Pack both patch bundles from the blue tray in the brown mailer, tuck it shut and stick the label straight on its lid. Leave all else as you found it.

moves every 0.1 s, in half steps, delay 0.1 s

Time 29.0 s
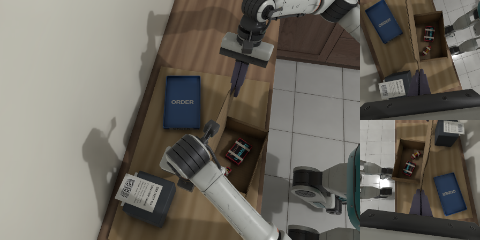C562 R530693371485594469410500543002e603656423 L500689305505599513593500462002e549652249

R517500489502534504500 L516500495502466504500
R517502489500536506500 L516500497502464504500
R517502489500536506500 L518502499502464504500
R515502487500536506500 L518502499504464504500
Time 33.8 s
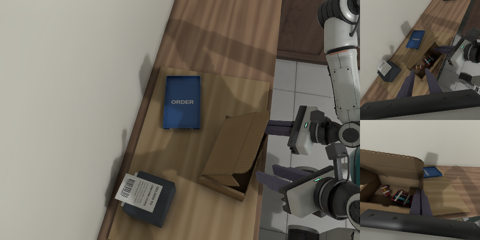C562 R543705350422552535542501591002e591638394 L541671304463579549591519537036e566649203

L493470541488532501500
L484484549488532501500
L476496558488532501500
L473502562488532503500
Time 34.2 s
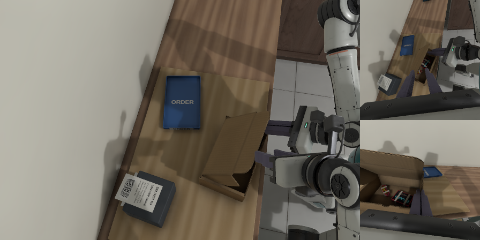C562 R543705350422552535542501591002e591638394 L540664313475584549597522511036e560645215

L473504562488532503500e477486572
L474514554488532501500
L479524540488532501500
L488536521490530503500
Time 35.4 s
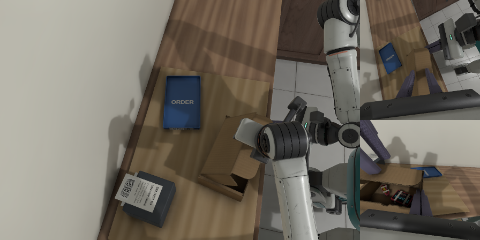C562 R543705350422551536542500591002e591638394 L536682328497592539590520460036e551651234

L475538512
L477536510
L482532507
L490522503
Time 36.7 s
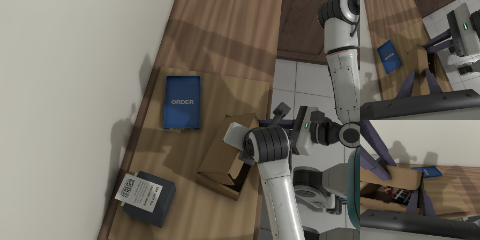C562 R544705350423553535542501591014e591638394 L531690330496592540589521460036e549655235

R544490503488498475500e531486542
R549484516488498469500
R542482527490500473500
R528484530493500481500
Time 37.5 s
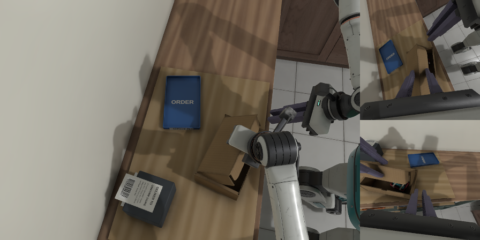C562 R556700355438574527540500592014e603636411 L532692329490590542588528461037e550656232

L516532493510498521500
L514532493510498521500
L514530493509500519500e511510465
L512528495507500516500
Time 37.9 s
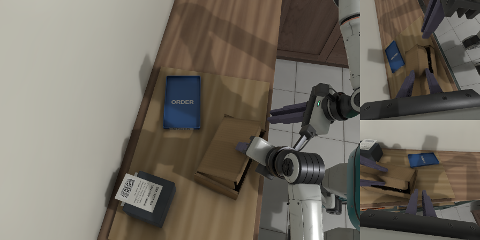C562 R556700355439574527540500591014e602636410 L535698328474583549581546464037e552659223

L510522495502500506500
L510520495498500496500
L510512495493500484500
L514504495488500473517
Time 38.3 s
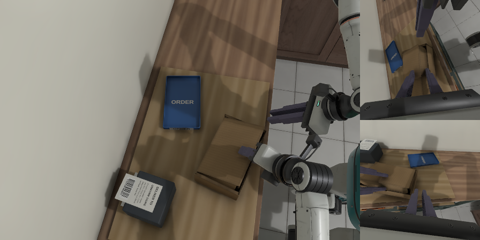C562 R556700355439574527540500591014e602636410 L537703327472582550580549465037e553661219

L519502493488500469500
L525504490485500467500
L519510493488500471500
L510514497490500477500
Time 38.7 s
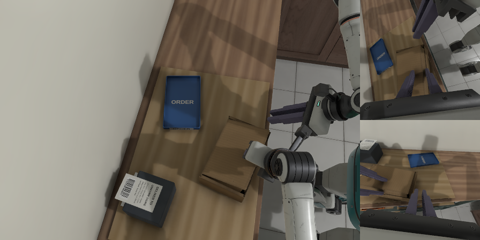C562 R556700355439574527540500591014e602636410 L541703325492591541588525461046e551660224

L502518498493500484500
L502524498495500490500
L500526500
L500524500
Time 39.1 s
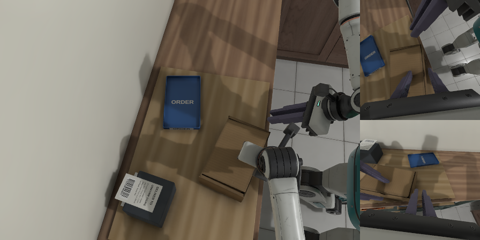C562 R556700355439574527540500591014e602636410 L542707324502593537590514460054e550662227

L500516500
hold
hold
R500500500500494498486 L498486500
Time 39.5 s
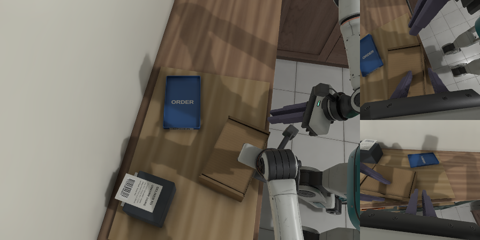C562 R556700355438574527540500591014e602636410 L542710325501593537590515460054e549663227

R498498498500490496500 L496468498500498498496
R498496496500486496500 L488460495504492494500
R498496494500482496500 L477466486509486489500
R499496492500480496500 L464476479515480487500
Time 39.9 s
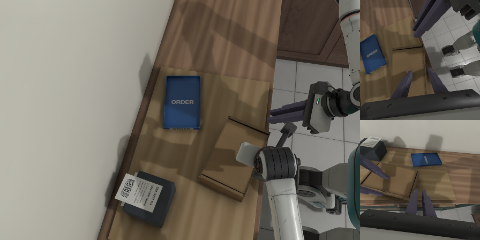C562 R556699354438576521532499595005e604637413 L540703324503592539592512464050e550661227

R499496492502480496500 L460486475517474485500
R498496494502482496500 L456490475517472483500
R498494494500482496500 L456490475517474483500
R500496494500480494500 L454490475517474483500e517512463
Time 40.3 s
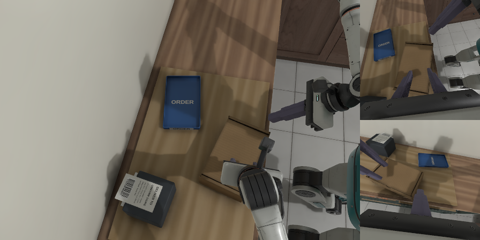C562 R555698353438578513518498598000e607640418 L531700318505586551599504484050e552665218

R500496494500480494500 L456490473515472483500
R498494494500482496500 L456488473515472483500
R498496494500482496500 L454488473517474483500
R500496494500482496500 L454490473517474485500
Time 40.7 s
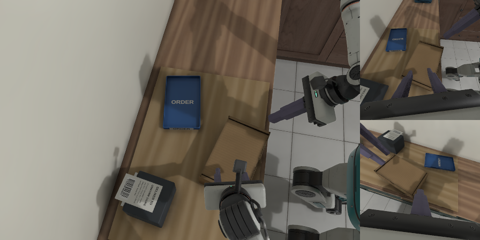C562 R555697351440580504503498600000e610643422 L521697312505578562599490504050e556668211

R499496492500480496500 L454490473517472485500
R500496494500480496500 L454490473517472483500
R500496494500482496500 L454490473517474483500
R500496494502482494500 L454488473517474483500
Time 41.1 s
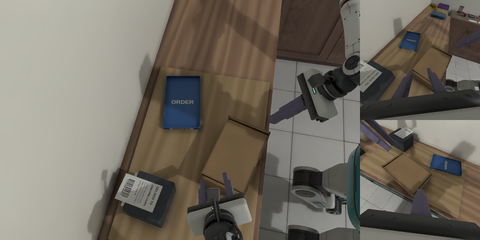C562 R555696350443582495488498599000e612646426 L511695306500569572594476523050e559671205

R500494494502480494500 L452488472517472483500
R500496494500480496500e513506511 L452488472517472483500
R500496496500482496500 L452490472515472485500
R500494494500482496500 L454490471515474485500
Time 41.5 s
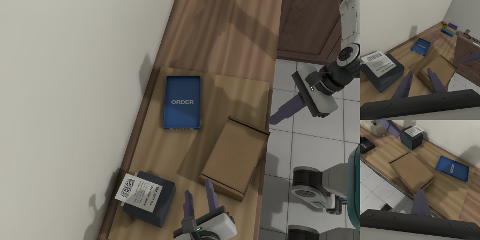C562 R555695348447584487473498596000e614647428 L500692300493560580583459537050e561674202

R500496494500480496500 L452488472517474483500
R500496494500480496500 L452488472517472483500
R502494494500482496500 L454490473517474485500
R502496496500486496500 L462492477513478487500
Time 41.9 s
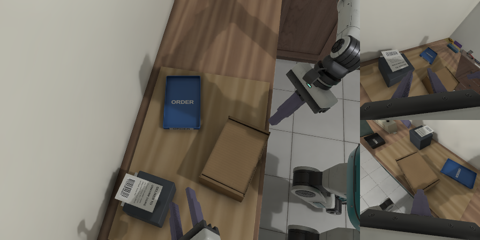C562 R555694347453586479459499591000e615650429 L489690294483551584568444547050e563676200

R500498498500490496500 L471494482509484491500
L485496493504492496500
hold
L500500500
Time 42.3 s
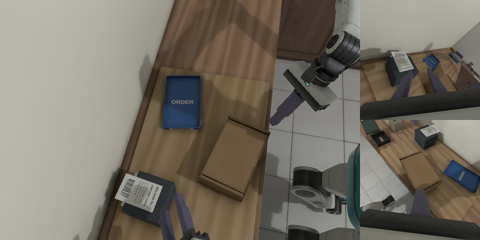C562 R555693347456587476453500588000e615651430 L484689291478547585560437550050e563676199

hold
B501500500
B510500500
B525500500
B536500500
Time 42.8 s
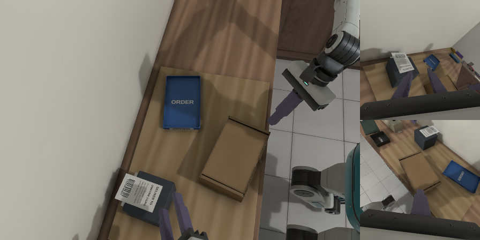C562 R553693347456586477453500588000e614651430 L482688291478547585560438550050e562676200

B538500500
B529500500
B513500500
hold
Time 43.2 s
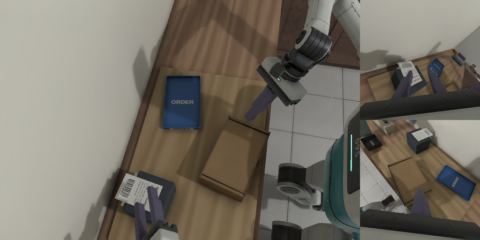C562 R538694351456587476453501588000e599651434 L467689295478547585560438550050e547676203

hold
hold
hold
hold
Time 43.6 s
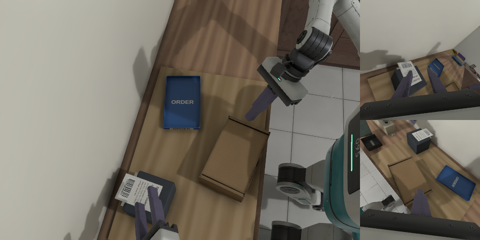C562 R539693351456587476453500588000e599651434 L468689295478547585560438550050e547676203

hold
L474510498
L446522496
L423532496
L415538494500498500500
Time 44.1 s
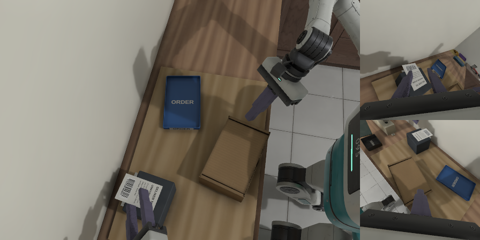C562 R539693351456587476453500588000e599651434 L460692294478547585560438550050e544677208

L436544507
L461544519
L480536528500498502500
L488526533500498502497
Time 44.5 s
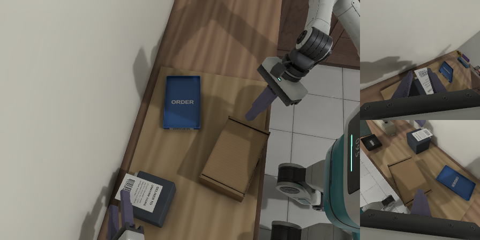C562 R539693351456587477453500588000e599651434 L448701297478547585560437550050e535679221

L494516531498502504500
L498506526495508508493
L503494514491514517500
L508486505490520523500
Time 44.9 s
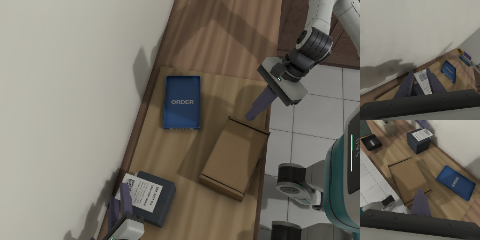C562 R539693351456587476453500588000e599651434 L447704302479548585565442549043e534681226

L512486503488522525500
L510490499488524525496
L508492495488524525500
L508494493488522525496
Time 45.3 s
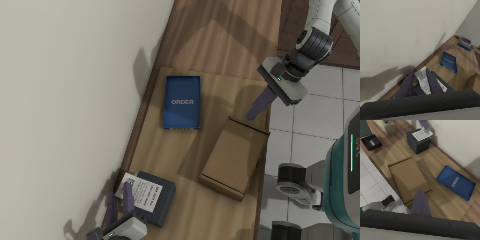C562 R539693351456587476453500588000e599651434 L449701302484552584582460541039e532678229

L508494493488522527500
L508496495488522525496
L508496495488522525500
L508496493488522525500
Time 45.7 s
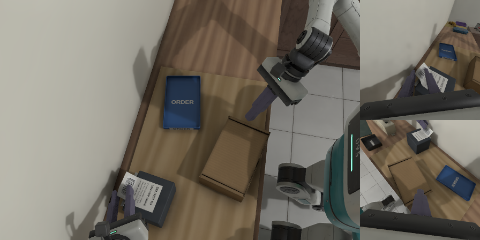C562 R539693351456587476453500588000e599651434 L450700301487557581594481528031e532676231

L510498493488524525500
L508500495488524525497
L508500497488522525500
L510498495488522525496
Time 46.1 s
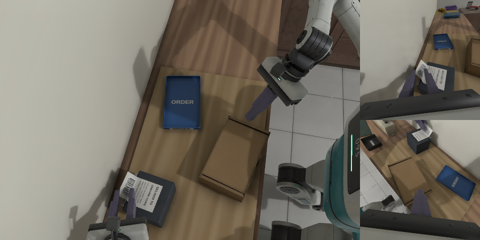C562 R539693351456587476453500588000e599651434 L452700300490562578599503511028e531673233

L510498493488522525500
L508500495488522525500
L508502495488524525500
L510502495488524525496
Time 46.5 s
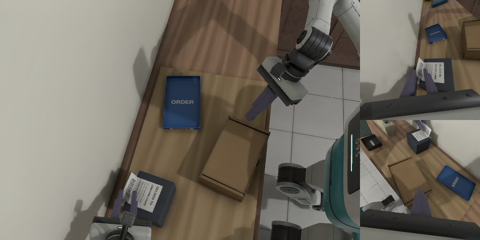C562 R539693351456587476453500588000e599651434 L454700299490567574597523492024e532672232

L510504495488522525500
L508502495490520523500
L506502496491518519500
L504502498493514515500
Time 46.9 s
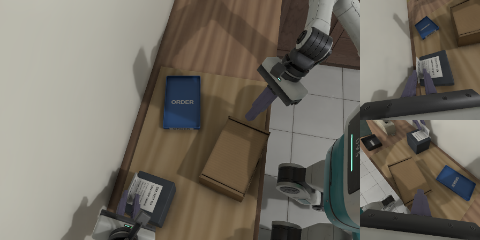C562 R539693351456587476453500588000e599651434 L456700298489571569589539474020e532671229

L502502500
hold
L500500500500500500500
L500500500500500500480
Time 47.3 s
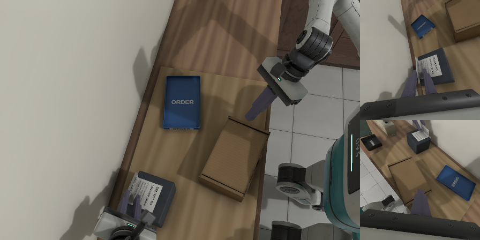C562 R539693351456587476453500588000e599651434 L456701298489572568585542469020e533671229

hold
hold
hold
hold
hold
